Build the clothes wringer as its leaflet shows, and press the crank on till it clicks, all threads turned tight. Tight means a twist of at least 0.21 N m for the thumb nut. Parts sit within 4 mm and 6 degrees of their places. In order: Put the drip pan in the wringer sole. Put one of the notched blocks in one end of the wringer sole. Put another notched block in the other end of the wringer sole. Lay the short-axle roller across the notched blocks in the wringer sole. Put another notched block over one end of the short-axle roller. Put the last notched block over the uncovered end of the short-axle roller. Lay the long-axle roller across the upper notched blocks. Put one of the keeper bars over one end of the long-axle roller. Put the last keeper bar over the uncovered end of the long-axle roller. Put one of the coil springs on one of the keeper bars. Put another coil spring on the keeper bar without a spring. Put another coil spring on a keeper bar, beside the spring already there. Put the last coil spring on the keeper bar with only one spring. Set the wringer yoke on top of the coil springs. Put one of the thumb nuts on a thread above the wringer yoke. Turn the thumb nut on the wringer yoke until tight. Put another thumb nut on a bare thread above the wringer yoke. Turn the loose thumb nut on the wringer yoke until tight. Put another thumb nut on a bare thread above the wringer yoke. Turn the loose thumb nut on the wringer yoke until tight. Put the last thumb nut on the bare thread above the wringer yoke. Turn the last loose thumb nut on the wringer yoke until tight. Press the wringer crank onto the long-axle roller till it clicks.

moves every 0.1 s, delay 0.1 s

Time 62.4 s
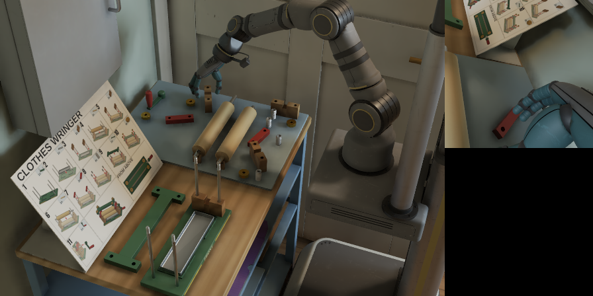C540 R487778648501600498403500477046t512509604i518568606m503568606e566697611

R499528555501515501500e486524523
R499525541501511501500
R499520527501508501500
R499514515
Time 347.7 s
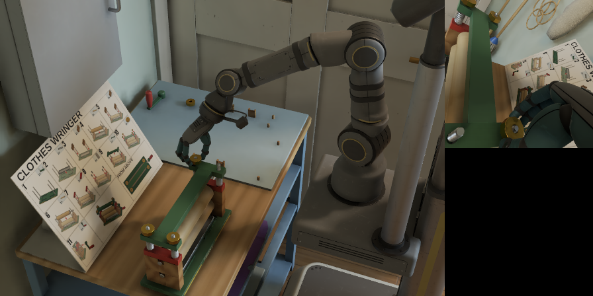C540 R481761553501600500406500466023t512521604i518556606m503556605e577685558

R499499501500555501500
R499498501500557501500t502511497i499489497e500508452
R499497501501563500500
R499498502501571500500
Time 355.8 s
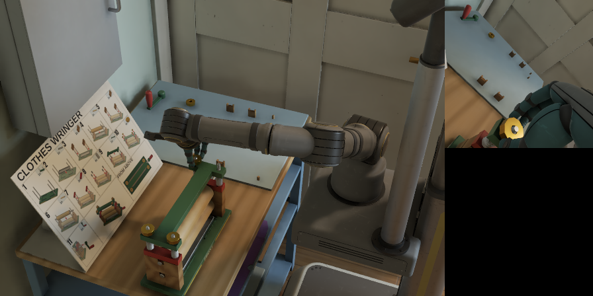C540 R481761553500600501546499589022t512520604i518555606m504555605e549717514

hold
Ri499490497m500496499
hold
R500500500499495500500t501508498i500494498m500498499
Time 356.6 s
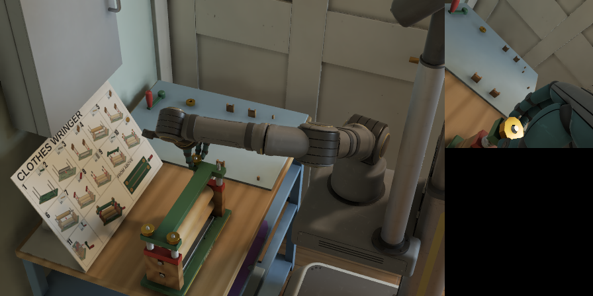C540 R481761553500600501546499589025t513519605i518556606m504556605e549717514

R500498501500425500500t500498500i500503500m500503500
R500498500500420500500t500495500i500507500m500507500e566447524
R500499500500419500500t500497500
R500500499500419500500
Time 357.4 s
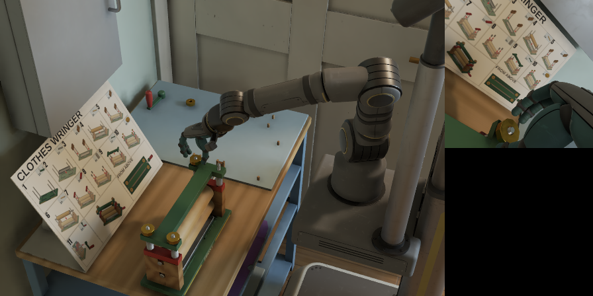C540 R481759553499600500413499550038t513514605i518565606m503564605e580688536

R500507501501444499500
R500505502501444499500
R500502502501443500500
R499500501500438501500
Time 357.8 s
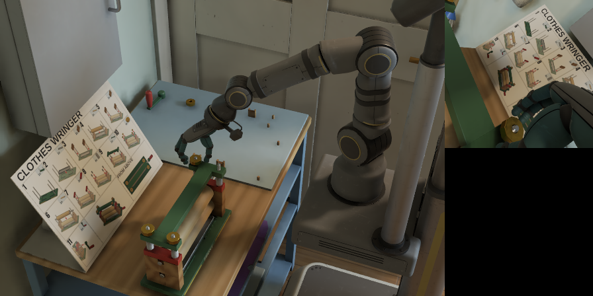C540 R482761552500600499400500490038t513514605i518565606m503564605e580685554

R498499500499431501500
R499499501499425501500
R499499501499421501500
R500499502499420501500
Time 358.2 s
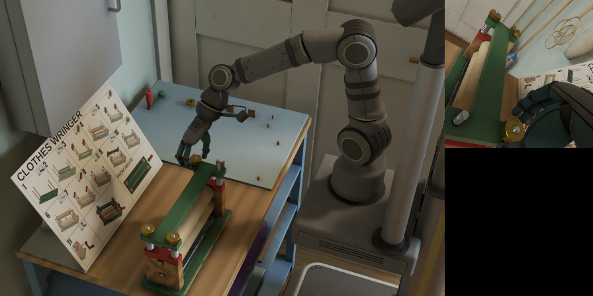C540 R481761552501600500429500430038t513514605i518565606m503564605e570686565

R501499502499420500500
R501499503499420500500
R501500504500420499500
R500500504500433499500
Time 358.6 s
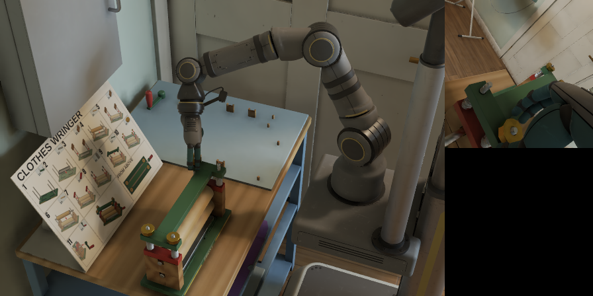C540 R482761552500600499505499400038t513514605i518565606m503564605e553695577

R500500503500456499500
hold
R501499501501492500500
hold
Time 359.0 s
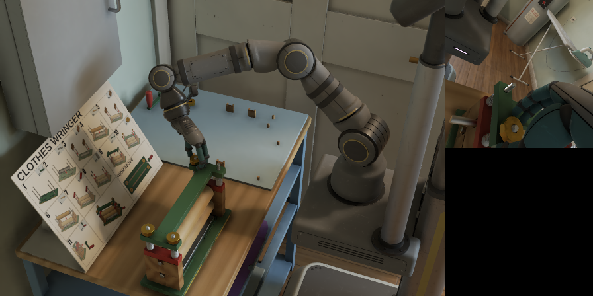C540 R482761553501600499559498419038t513514605i518565606m503564605e540705578

hold
hold
Rt500507500i499494500m500495500
R499500501500501500500
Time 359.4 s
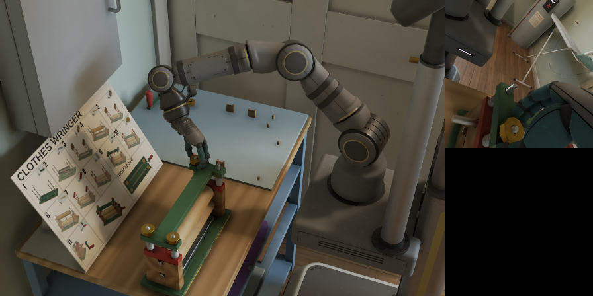C540 R482761553501600500561499421037t513514605i518564606m503564605e540706578

Ri500494500m500495500
R499500501500502500500t500501500i500493500m500495500
Ri500493500m500495500
R500499501500503500500i500499500m500495500
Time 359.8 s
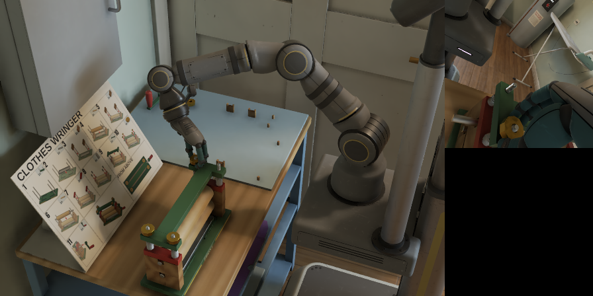C540 R482761553501600500560499420026t513519605i518558606m503557605e540706578

R500500501500509500500i500500499m500495500
R500500501500518500500t500506499i500493498m500499499
R500500501500534500500t501512497i499488497m500498498
R500499501500549500500t501516496i499486497m500497498
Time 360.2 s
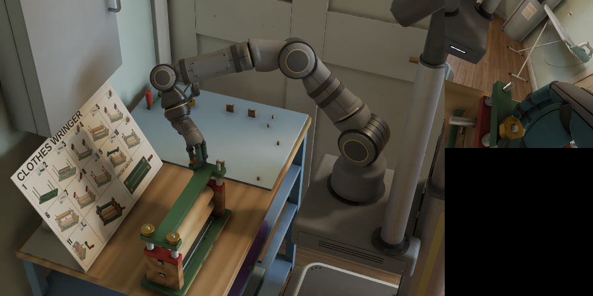C540 R482761553501600500551499414024t512519605i518557606m503555605e541704578

R500499501499563501500i499488497
R500499500499573501500t503514497
R499499501500578501500
R499499501500581500500
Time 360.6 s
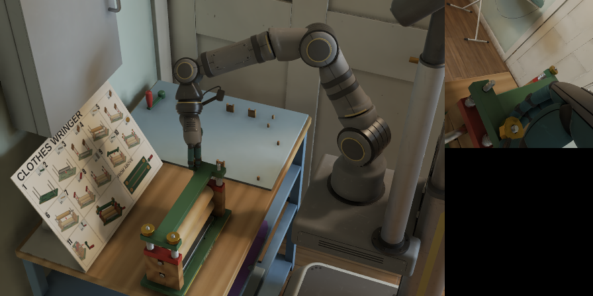C540 R481761552500600499490499401022t511520605i518555606m503555605e554695577

R499500502500581500500
R500500502500580500500
R500500502500574501500
R500499502500568501500
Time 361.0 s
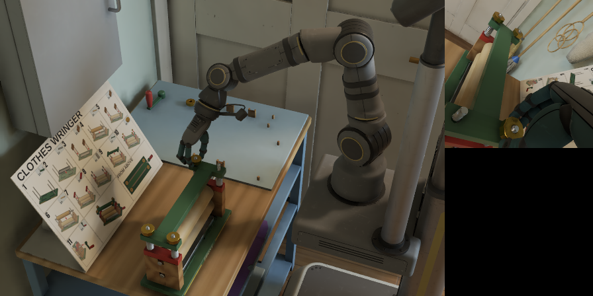C540 R481761553501600500419501442022t512520605i518555606m503554605e571686564

R500499501500562502500e525499464
R500498501500559502500
R500498500500558502500e508507448
R499498500500560501500e500515430
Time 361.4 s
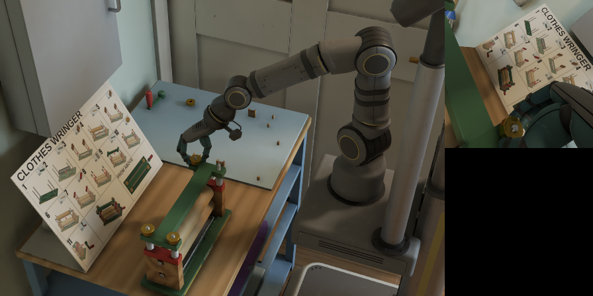C540 R481761553500600499400500505022t512521605i518556606m503555605e580685553

R499499501501567500500
R499500501501574500500
R499502501501579499500
R500502501501581499500t504514496i499488496
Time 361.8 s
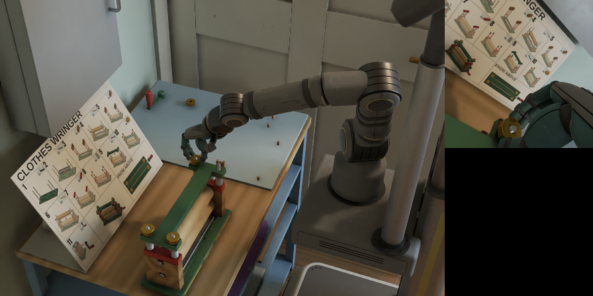C540 R481760553499600499427499568022t512520605i518556606m503555605e579691530

R500502501501581499500
R500502500501581499500
R500502500500581499500e429545500
R500501500500570499500
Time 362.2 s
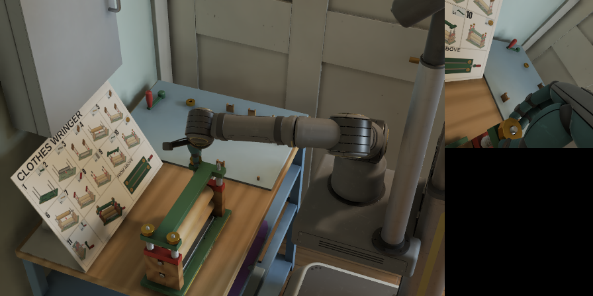C540 R481761553499600501504499600022t512519605i517554606m503554604e563709512

R500501500500548499500
hold
R500500500500510499500
hold
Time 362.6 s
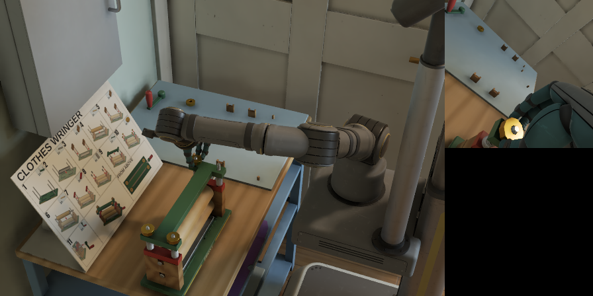C540 R481761553500600502552499585022t511519604i517555605m503554604e548717515

Rt506515496i500490497
hold
R500500500499495499500t503509499i500494499m500499500
R499500500499487500500t500501500i499499500m500499500
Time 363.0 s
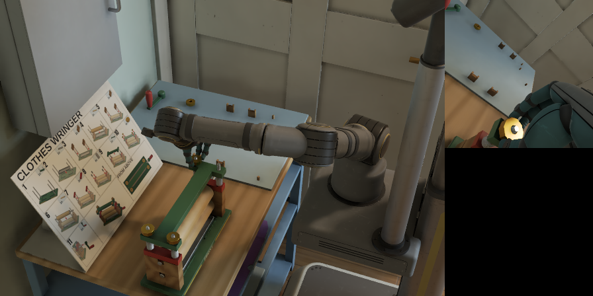C540 R482761553500600502554499584022t512519604i518555605m503554604e547718515

R499500500499472500500t499499500i499501500m500501500e525485492
R499499500500453500500t500499500i500501500m500502500
R500498499500436500500t500498500i500502500m500503500
R500498499501426500500t500498500i500502500m500503500e565454507
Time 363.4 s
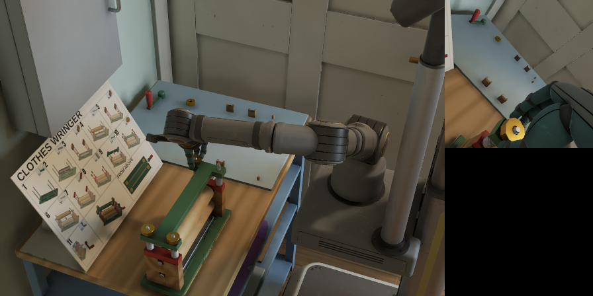C540 R481761553499600501527500596026t511517605i517557606m503556605e552715513

R500498500501421500500t500494500i500508500m500507500
R500499500501420499500t501496500
R500499499501420499500t501499500
R501500498501422500500
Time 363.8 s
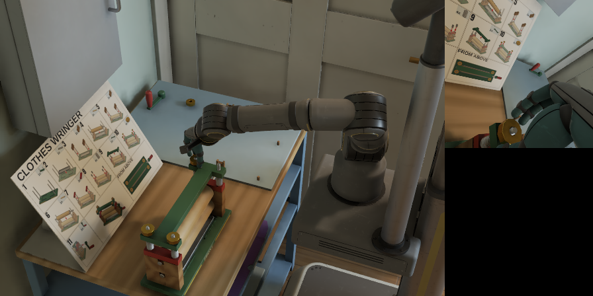C540 R481761553499600500449499586038t512513605i517564606m503563605e571700518

R501501498500426500500
R500504499500433500500i500500499
R500506501500440500500
R500507501500445499500
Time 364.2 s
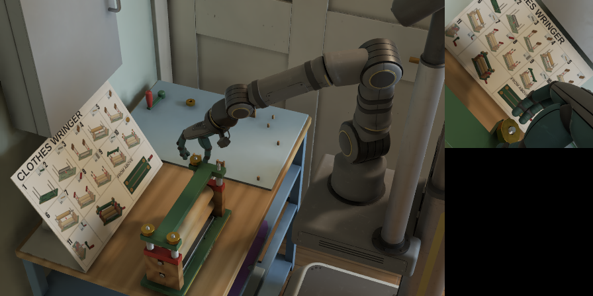C540 R481760553499600500404499526037t512514605i517564605m503563605e581686543

R500504502500446500500
R499501502500445500500
R499499501500441501500
R498498500500434501500
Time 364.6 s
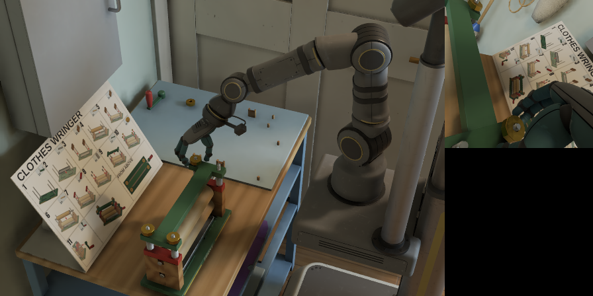C540 R482761553501600499405501470037t512514605i517564605m503563605e578685556

R499499500499427501500
R499499501499423501500
R500499502499421501500
R501500502499420501500
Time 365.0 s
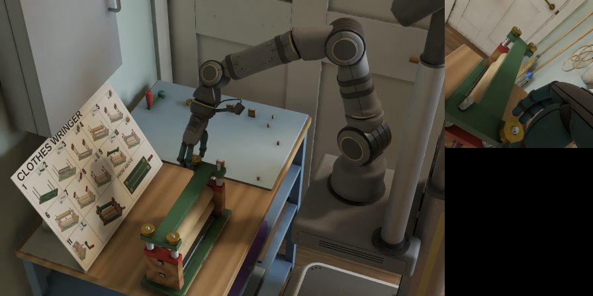C540 R481761552500600500450500413037t512514605i517564605m503563605e567687568

R501500503499420500500
R501500503500420500500
R500500503500429499500
R500500503500451499500
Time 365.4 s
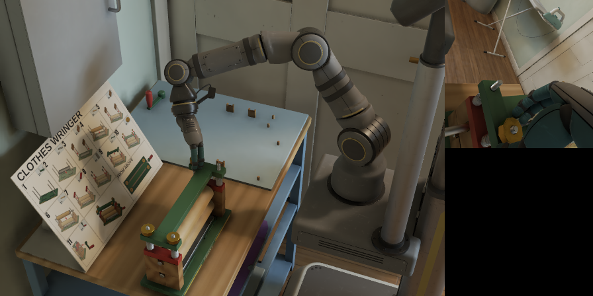C540 R482761552500600499532499405037t512514605i517564605m503564605e549698579

hold
R500500502501490500500
hold
hold
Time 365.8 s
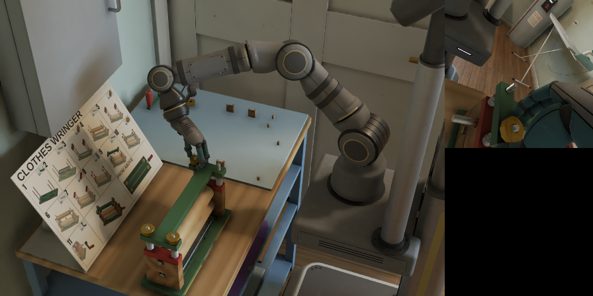C540 R482761553501600499561499420037t512514605i517564605m503564605e540706578

hold
R500499500t500505500i500496500m500496500
R501499500500501500500
Rt500505500i500496500m500496500
R501499500500502500500t500505500i500496500m500496500
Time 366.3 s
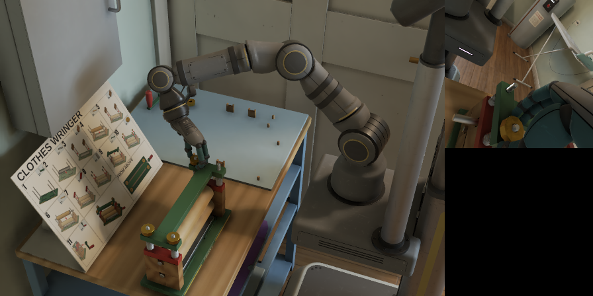C540 R481761553501600500561499421031t512517605i517562605m503561605e540706578

Rt500502500i500496500m500496500
R500499500500503500500t500499500m500496501
R500500500500509500500i500496501m500496501
R500500500500518500500i500496500m500495500
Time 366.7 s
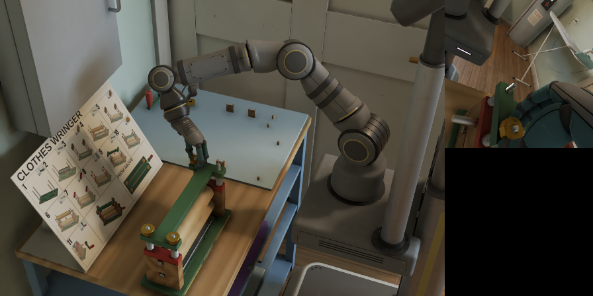C540 R482761553501600500559499419026t512518605i517558605m503556605e540705578

R500500501500533500500i500501500
R500500501500548500500t501510498i500496498
R500499501500563500500t502519495i500491497m501496497
R500499501499572500500t503525493i500486496m501493497
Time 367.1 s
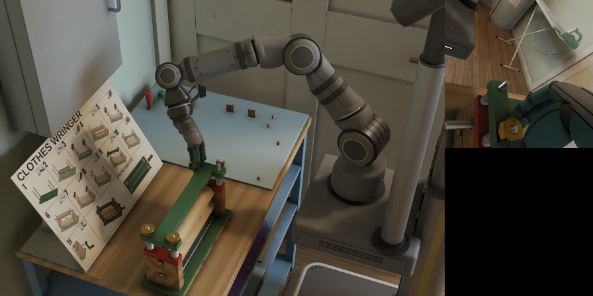C540 R482761552501600500536500407025t512517605i518556605m503554606e546701579

R500499501499578501500t503523493m501493497
R500499501499579501500
R500499501500580500500t505523493
R500499502500579500500
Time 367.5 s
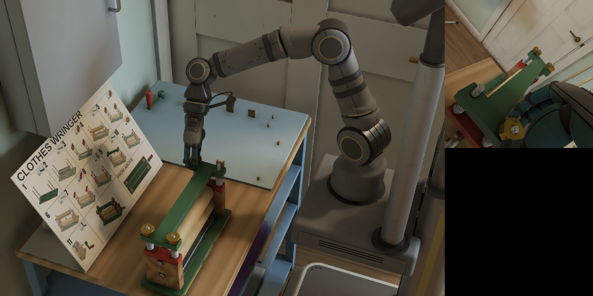C540 R481761552500600499461499408022t510520604i519554605m504554605e563690572

R500499502500574501500
R500499501500568501500
R500498501500562502500e526498465
R500498500500558502500i498486495m500491496e518502461
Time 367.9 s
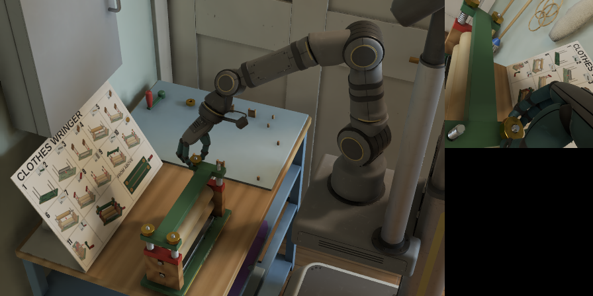C540 R481761553501600500407501464022t511521604i519555605m504555605e576685558

R500498500500557502500t506521493
R500498500500560501500e502515430
R500498501500567501500
R499500501501573500500
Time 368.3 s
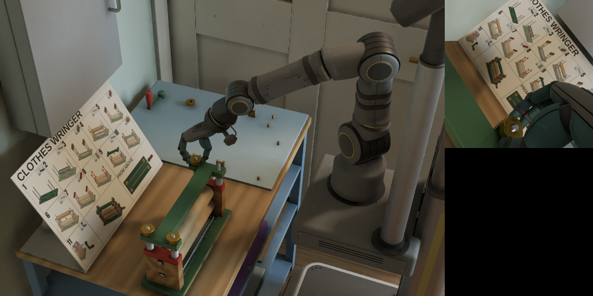C540 R481761553499600499403499524021t513521604i519556605m503555605e581686546

R500501501501578500500t503520494
R500502501501574500500
R500502500501564500500
R500501500501548499500
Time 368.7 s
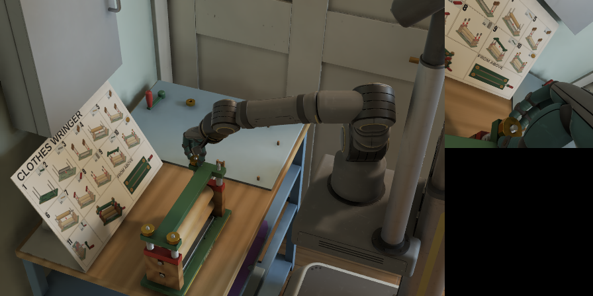C540 R481761553499600500447499585021t514521604i519556605m503554605e574699518

R500501500500529499500
hold
R500501500500505500500
hold
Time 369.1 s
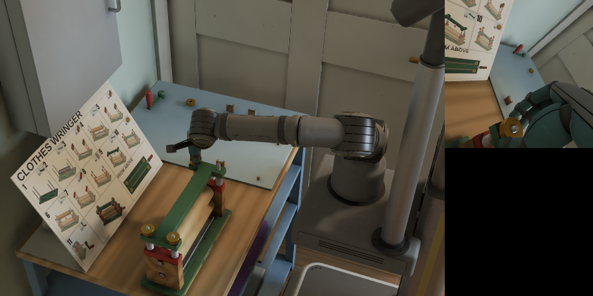C540 R481761553499600501485499599021t513521604i519555605m503554605e565708511

hold
hold
R500500501500516500500
R501500501500529500500
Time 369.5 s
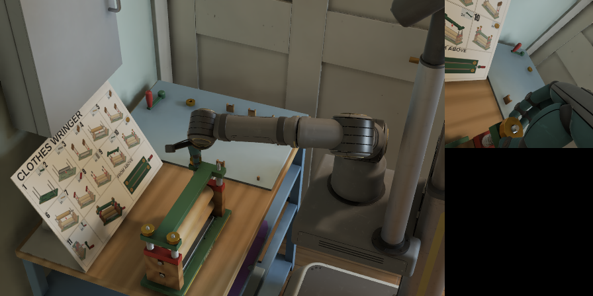C540 R481761553499600501487499599021t512521604i519555605m503554605e565709511

R500501501500529500500
R501501500500520499500
hold
hold
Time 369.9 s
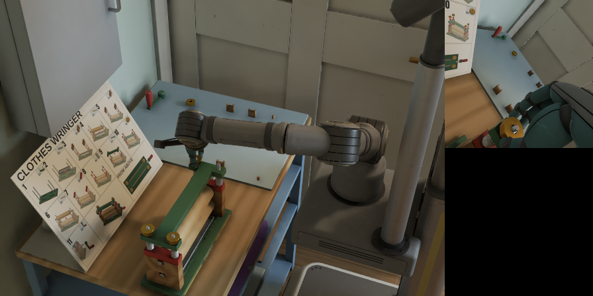C540 R481761553500600501513499599021t512521604i519555605m503554605e558713511

R501500500500501500500
hold
R501500501500502500500
R500500501500515500500
R500500501500528500500
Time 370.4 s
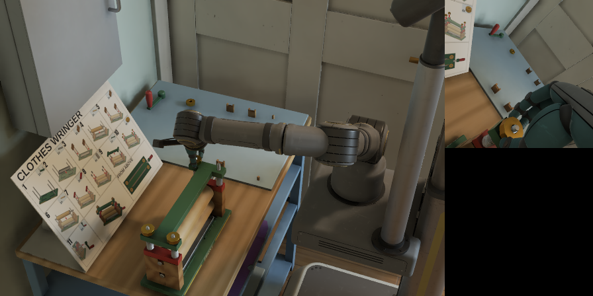C540 R481761553500600501515499599021t512521604i519555605m503554605e557714511

R501501500500528500500
hold
R501500500
hold
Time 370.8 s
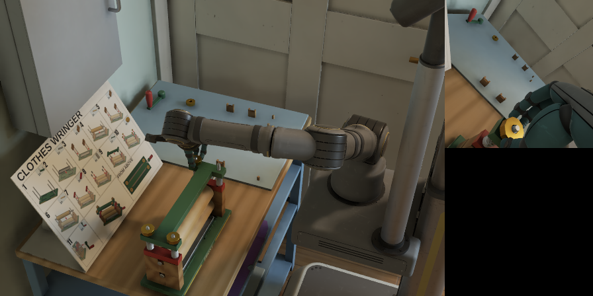C540 R481761553500600502539499592021t511521604i519555605m503555605e551717512

hold
hold
hold
Rt507521494i498485495m501492498e500493505
Re501487509
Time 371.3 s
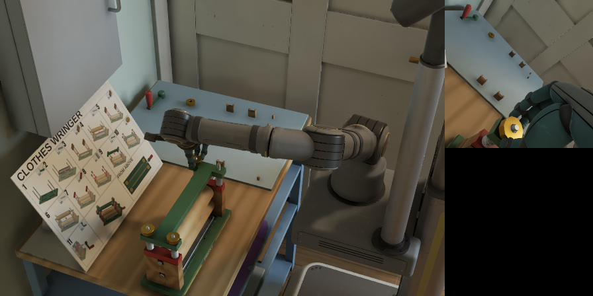C540 R481761553500600501541499591021t511521604i519556605m503554605e550718512

Rt505515496i499489497m501494498e501484511
Rt501504499i500497499m500498499
R500499501t500499500i501500500m499500499
R500496501t500499500i500501500m499501500
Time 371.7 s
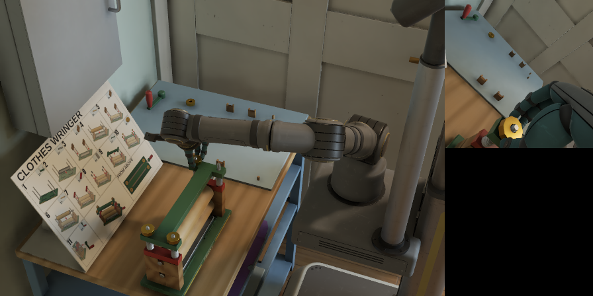C540 R482761553500600501541499591022t511521604i518556605m504555606e551714515

R500491502500499500500t500498500i500502500m500502500
R502481503500495500500t500498500i500502500m500502500
R505472506500490500500t501494500i500506500m500507500
R509464510499483500500t501493500i500508500m500510500
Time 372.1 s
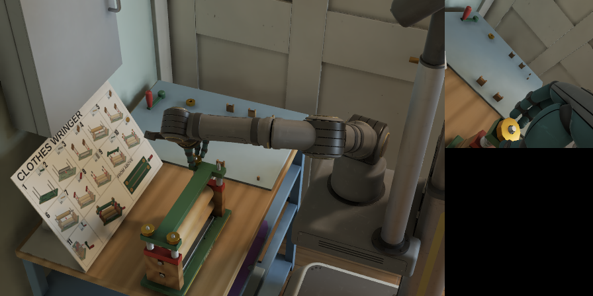C540 R482759553500600502540499592027t511518604i519559605m503557605e551713516

R512462515500476500500t502494500i499506500
R515467519500470500500t501497500e543465512
R517474522500466500500
R517483524500463500500i500501500
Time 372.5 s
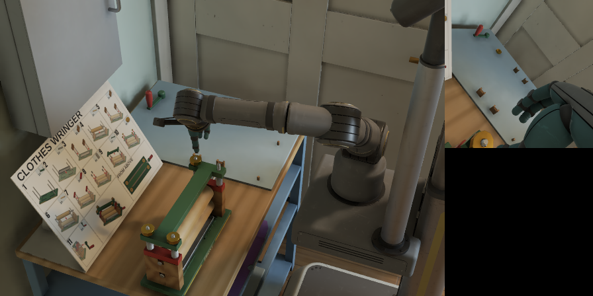C540 R485748556499600501519499598042t512512604i518566605m503566606e560705517

R516490526500462499500
R515497528501461499500
R513501530501461499500
R511504532500461500500
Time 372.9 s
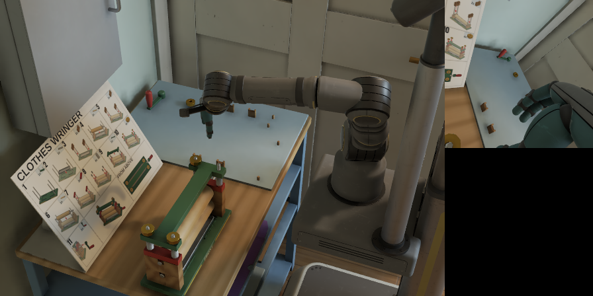C540 R490744564499600501480499598043t512511604i518567605m503567606e575694525

R509506534500462500500
R506509537500462500500
R503511540500462500500
R500515544500461500500
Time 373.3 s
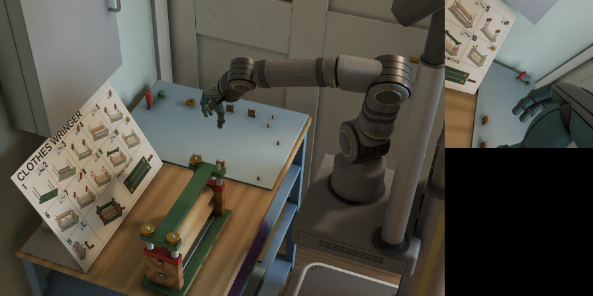C540 R493745573499600500443499582043t512511604i518567605m503567606e586689534

R496519548500462500500
R491525553500462500500
R485530558501464500500
R479536563501466500500
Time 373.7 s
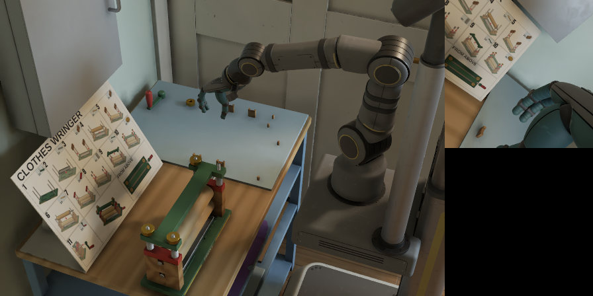C540 R492750587499600499415500552043t512511604i518567605m503567606e587685547

R474541566502469501500
R469545567501473501500
R465547566501477501500
R462548563501482501500
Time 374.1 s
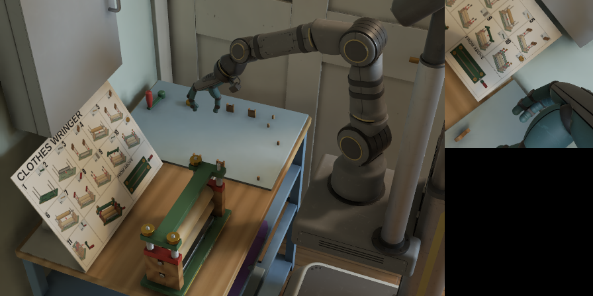C540 R485761605500600499402500521043t512511604i518567605m503567606e574686566

R460549561501486501500e454542568
R459550558501489501500
R459551554500492501500
R462549547
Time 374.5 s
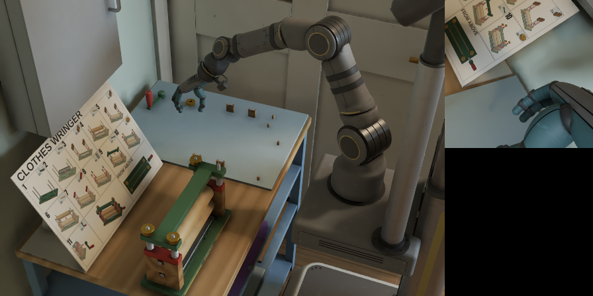C540 R473776624500600500400500503043t512511604i518567605m503567606e558697587

R467546539500497501500
R476537528
R484527519
R491515510
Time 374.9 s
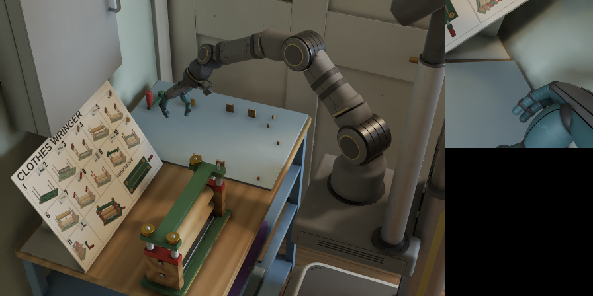C540 R463791637500600499400500498043t512511604i518567605m503567606e548714599

R496507505
hold
hold
hold
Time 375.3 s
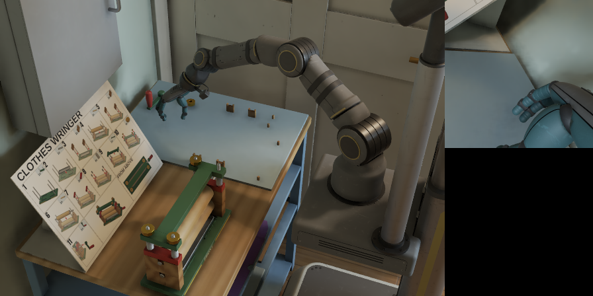C540 R461795640499600499400499498043t512511604i518567605m503567606e546719601

hold
B500495500
B500482500
B499465500
B499451500
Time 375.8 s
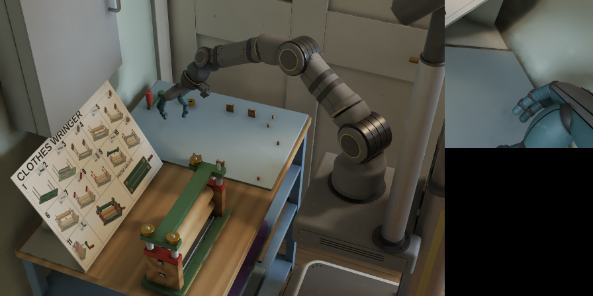C540 R462795643499600500400499498043t512511604i518567605m503567606e547718603

B499446500
B500448500
B499458500
B499473500
